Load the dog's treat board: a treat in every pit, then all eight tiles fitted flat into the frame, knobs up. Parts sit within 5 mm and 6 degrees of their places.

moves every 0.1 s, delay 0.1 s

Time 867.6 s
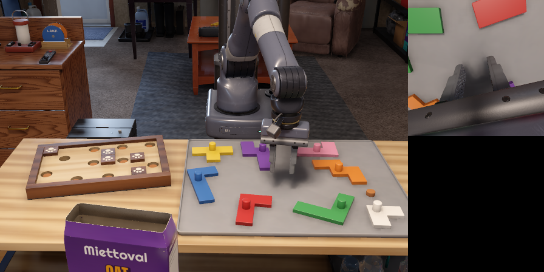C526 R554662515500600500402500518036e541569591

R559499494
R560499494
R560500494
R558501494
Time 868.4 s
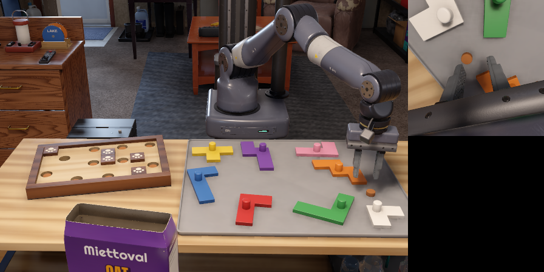C526 R601664510500600500402500518036e564588584

R504503500
hold
hold
hold
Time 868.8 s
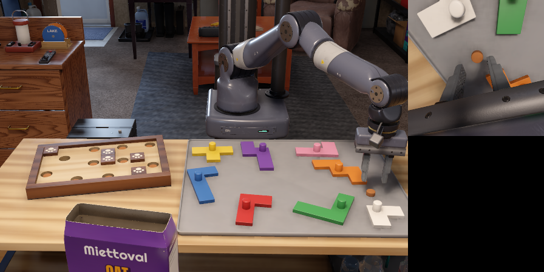C526 R603666510500600500402500518036e564589584

hold
hold
R498499501
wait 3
R499504501
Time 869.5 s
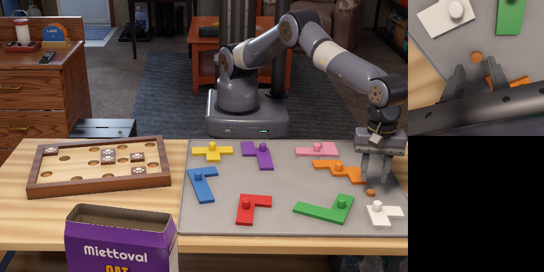C526 R603666510500600500402500518036e564589584

R499510502
R499516502
R499518502
R499515501
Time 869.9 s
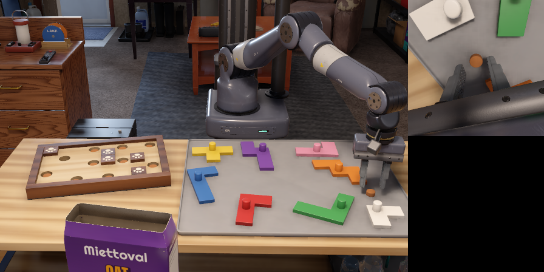C526 R603673510500600500402500518036e565591583

R499509501
R499504501
hold
hold
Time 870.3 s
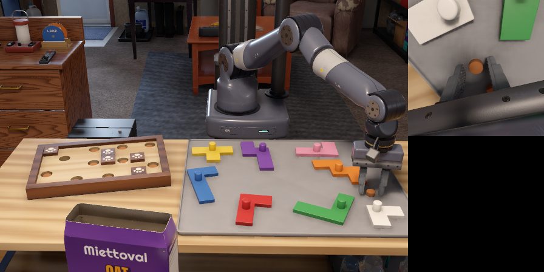C526 R602675510500600500402500518036e565591583

R500498501500500500482
hold
R499499501
hold
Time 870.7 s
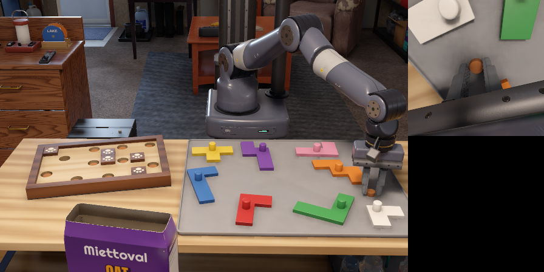C526 R603675510500600500402500518020e565591583

hold
hold
R499491501
R497480501
R485469504
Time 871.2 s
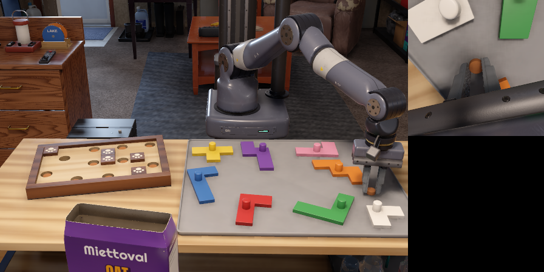C526 R602671510500600500402500518020e564590584

R470466508
R453475511
R442490513
R435497514
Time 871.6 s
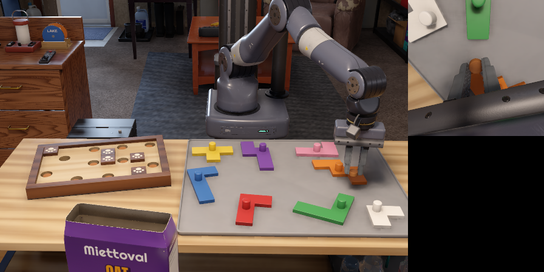C526 R584662514500600500402500518020e553575589

R436499515
R435500515
R436499514
R435499514
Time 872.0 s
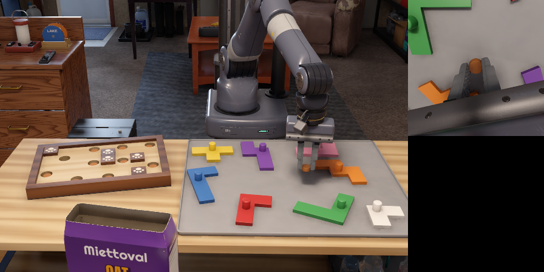C526 R556662520501600500402501518020e540565595

R435499515
R435500515
R436499514
R437499514
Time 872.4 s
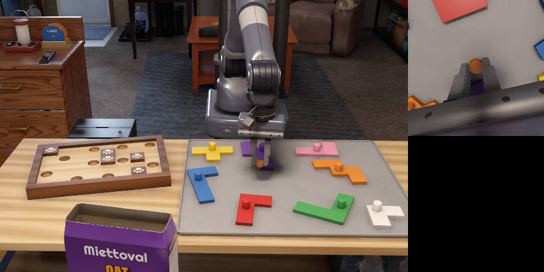C526 R527661526501600500402501518020e527560600

R436500514
R437499514
R437499514
R436499514
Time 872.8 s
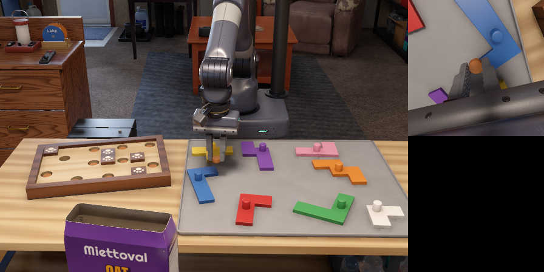C526 R499661531500600500402500518020e515559603

R436500514
R436500514
R437499513
R437499513
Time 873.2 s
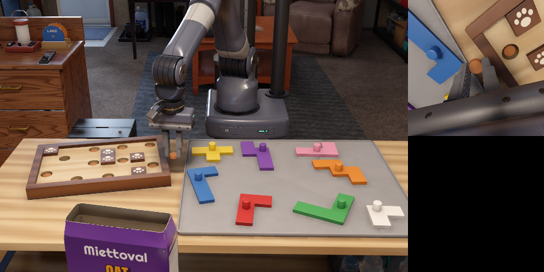C526 R471661537500600500402500518020e503561604

R436500514
R436499514
R437499514
R436499514
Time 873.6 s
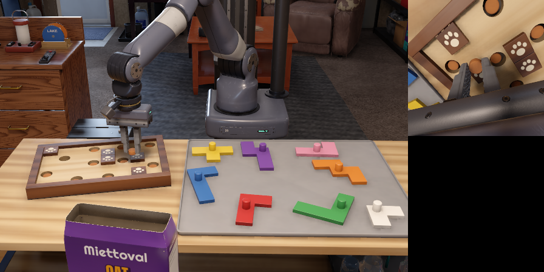C526 R443661543500600500402500518020e489567605

R437499513
R437500513499500501500
R439500513
R446501512
